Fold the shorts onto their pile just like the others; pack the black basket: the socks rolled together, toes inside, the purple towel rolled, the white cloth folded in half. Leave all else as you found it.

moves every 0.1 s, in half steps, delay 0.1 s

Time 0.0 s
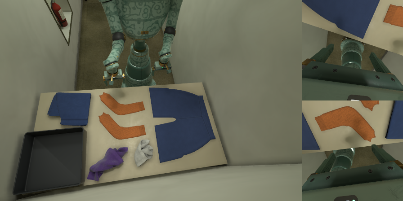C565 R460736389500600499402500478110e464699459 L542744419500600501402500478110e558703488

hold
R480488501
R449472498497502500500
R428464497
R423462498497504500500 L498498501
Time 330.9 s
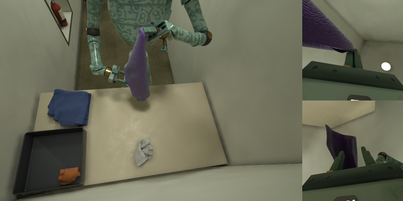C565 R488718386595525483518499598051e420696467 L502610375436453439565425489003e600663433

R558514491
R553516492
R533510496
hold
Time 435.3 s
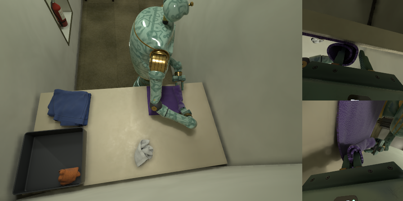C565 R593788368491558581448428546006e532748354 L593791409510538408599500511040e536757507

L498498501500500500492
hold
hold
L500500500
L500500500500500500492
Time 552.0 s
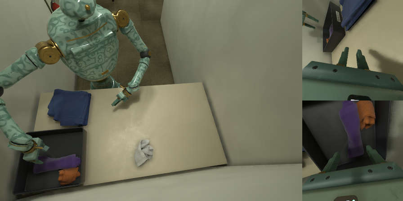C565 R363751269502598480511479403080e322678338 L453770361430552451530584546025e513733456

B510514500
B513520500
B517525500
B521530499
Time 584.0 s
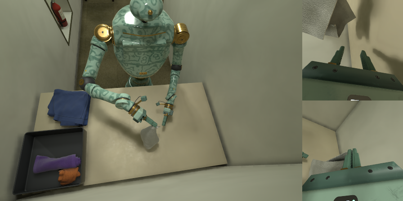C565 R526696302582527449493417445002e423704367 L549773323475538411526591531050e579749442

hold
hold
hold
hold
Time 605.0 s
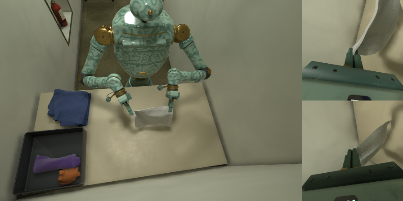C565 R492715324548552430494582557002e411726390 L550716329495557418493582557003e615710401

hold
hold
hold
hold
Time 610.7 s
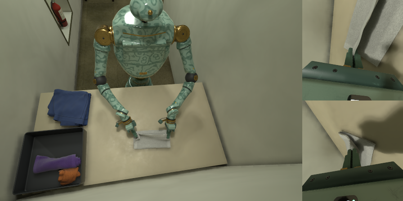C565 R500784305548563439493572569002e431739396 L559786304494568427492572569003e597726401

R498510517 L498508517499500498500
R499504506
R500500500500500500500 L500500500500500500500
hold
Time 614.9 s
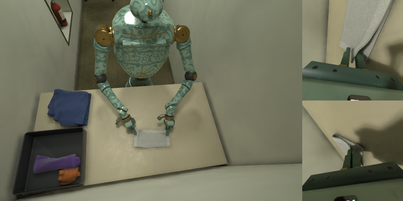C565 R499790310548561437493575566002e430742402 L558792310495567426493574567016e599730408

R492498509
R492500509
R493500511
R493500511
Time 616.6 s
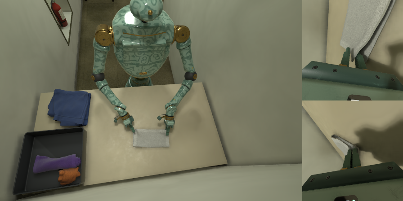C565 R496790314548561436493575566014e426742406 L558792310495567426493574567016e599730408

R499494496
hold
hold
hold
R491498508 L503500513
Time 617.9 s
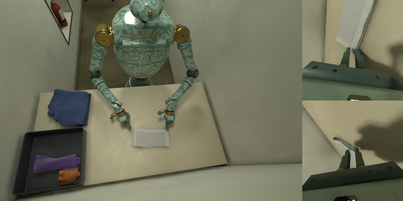C565 R488788320548561436493575566015e418742412 L560791321495567426493574567016e604732416

R486488517 L503490523
R484484516 L504486520
R487482516 L504482520
R486480514 L504478520
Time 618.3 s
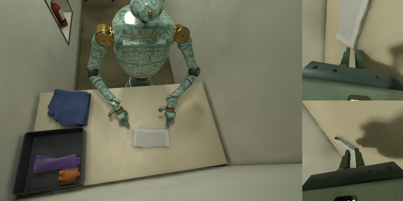C565 R484786324548561436493575566015e413741416 L560789326495566425493574567016e608732420

R487478513e474488503 L502476519
R489476515e474486503 L506474516
R490472513500498500500e479490507 L504472515
R491470515 L504468515
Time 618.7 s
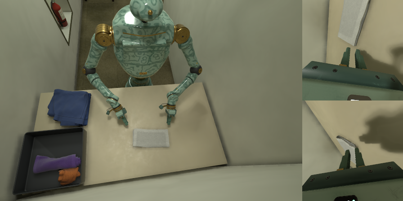C565 R482781327548561436493575566015e408739417 L561784330495566425493574567016e611731423

R492472512 L505468512
R495482507 L502478506
R498494501
L500500500
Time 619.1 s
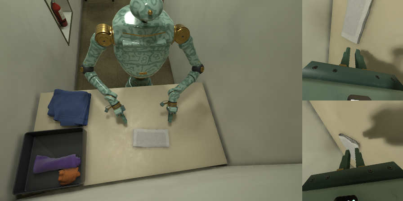C565 R480776329548561437492575566015e405737419 L562778332495567426493574567016e614729424

hold
hold
hold
B500499503
B499497512
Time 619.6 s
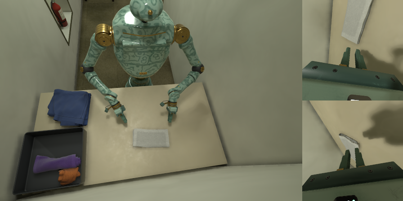C565 R480776329548561437492575566015e405737419 L562778332495567426493574567016e614729425

B499495526
B498492539
B498490550
B497488560
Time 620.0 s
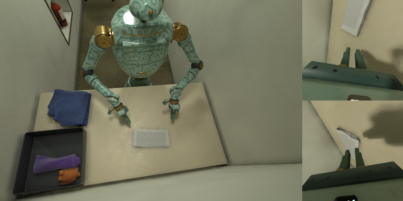C565 R490776328555561443485575565015e407737408 L572778340503567425485574566016e614729437

B497486568
B497484573
B497484575
B497484575
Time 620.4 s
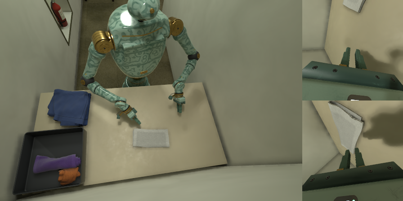C565 R508776327565561454473575561015e410737394 L586778354517567427473574562016e610729455

B497485572
B497486566
B497488558
B498490549
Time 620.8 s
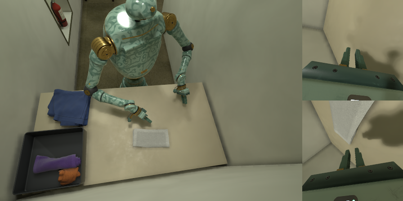C565 R528776331573561468461575554015e418737375 L598778374531567432461574555016e601729478

B498492538
B499495524
B500498510
hold
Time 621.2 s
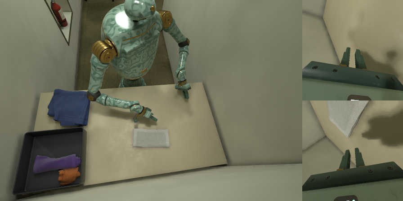C565 R537776334576561476456575550015e425737365 L603778384538566436456574550016e593729489

hold
hold
hold
R484500487497496513504
R471500475495492525508
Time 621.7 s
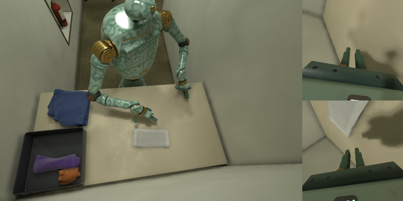C565 R537776334576561476456575550015e425737365 L603778384538567436456574551016e593729489

R465498470496490529500
R465500470497490531512
R466500468494492531500
R466502468494492531516
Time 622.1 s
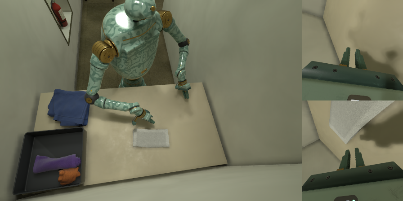C565 R529776327562576478437564543025e425730355 L603778384538567436456574551016e593729489

R466502468494490531500
R467502470496490529504
R467502470496492529500
R469500471496492532504
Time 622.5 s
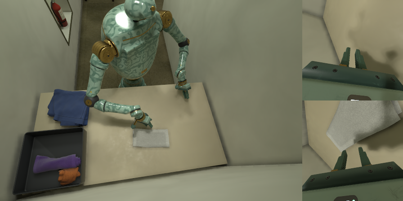C565 R523776321547585478423552536035e426726350 L603778384538567436456574551016e593729489

R471500472494490531500
R470502470496490529504
R471504472502486524500
R471504472507480521504
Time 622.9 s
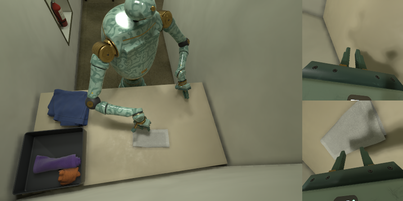C565 R517777315528593477411534529043e430723345 L603778384538567436456574551016e593729489

R471508472511478520500
R473510470512476518504
R474514472513476515500
R477520475513476515504
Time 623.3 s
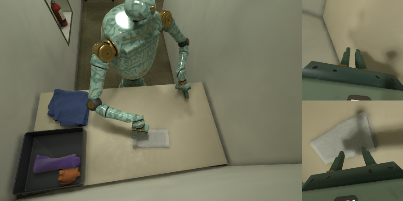C565 R511779308517598487403519515051e433720341 L603778384538567436456574551016e593729489

R478524479512476518500
R482526484511478517500
R488538489507486515500
R492546494503492513500
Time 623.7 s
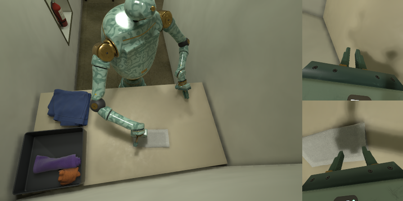C565 R506785303505600499400505498055e442719340 L603778384538567436456574551016e593729489

R496532498
hold
hold
hold
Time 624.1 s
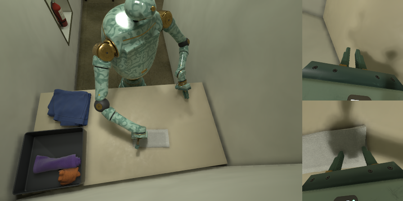C565 R505791303500600500400500495055e444721340 L603778384538567436456574551016e593729489

hold
R502506499
R504510499
R506512501500502500500
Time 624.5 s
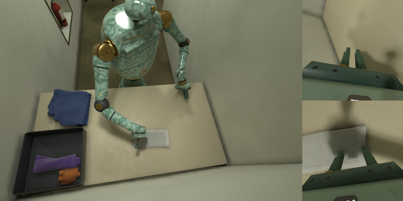C565 R505792303500600500400500496055e445721341 L603778384538567436456574551016e593729489

R506512501
hold
R500502500
hold
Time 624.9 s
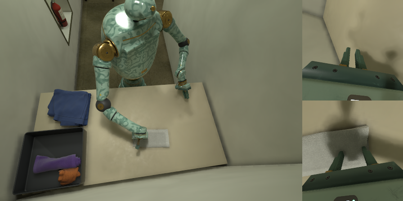C565 R506793302500600500400500496055e447721341 L603778384538567436456574551016e593729489

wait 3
R498504501
hold
hold
R500504500
hold
hold
R498506501500500500495
hold
R498504501
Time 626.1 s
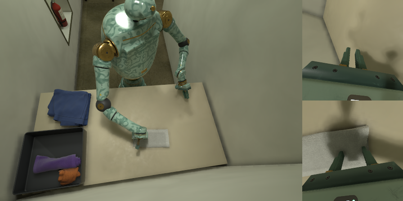C565 R506794302500600500400500496051e447722341 L603778384538566436456574551016e593729489

hold
R498504501500500500495
hold
R498506501500500500495
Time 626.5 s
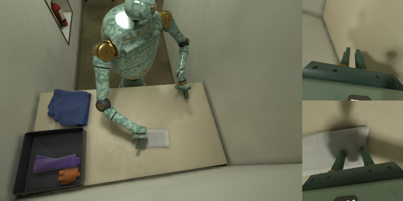C565 R506794302500600500400500496046e447722341 L603778384538567436456574551016e593729489

hold
R498504501501500502495
hold
R498506501500500500494
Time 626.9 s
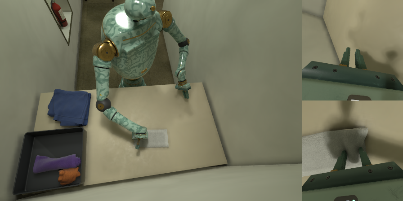C565 R506794302500600500400500496037e447722341 L603778384538566436456574551016e593729489

hold
R498504501500500500496
hold
R498506501500500500494
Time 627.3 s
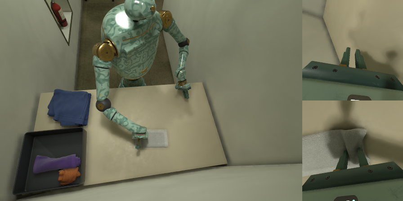C565 R506794302500600500400500496028e447722341 L603778384538566436456574551016e593729489

hold
R497504500500500500495
hold
R498506501501500502495
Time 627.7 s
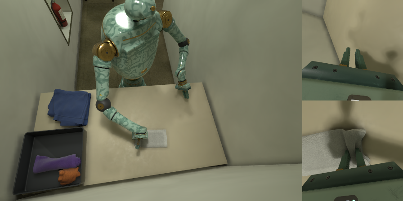C565 R506794302500600500400500496018e447722341 L603778384538566436456574551016e593729489

hold
R498504501500500500493
hold
hold
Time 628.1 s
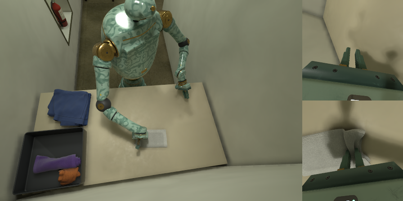C565 R506794302500600500400500496013e447722341 L603778384538566436456574551016e593729489

R498506501
R498506501500500500494
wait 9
R500488500502498499504
R501478502502498496492
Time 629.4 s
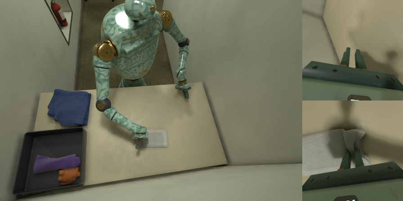C565 R507793302501600500400501496013e446721341 L603778384538567436456574551016e593729489

R504472502501500494500
R504470502501500494496
R504466502501498494500
R505466503501498492495
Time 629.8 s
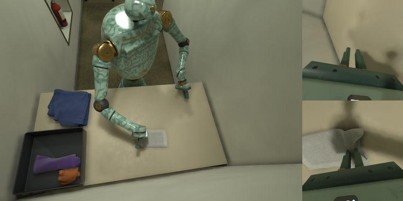C565 R507787303505600500400505496011e444720340 L603778384538567436456574551016e593729489

R507468502502500490500
R506468501502500490500
R507466502500498490500
R505468503500498490500
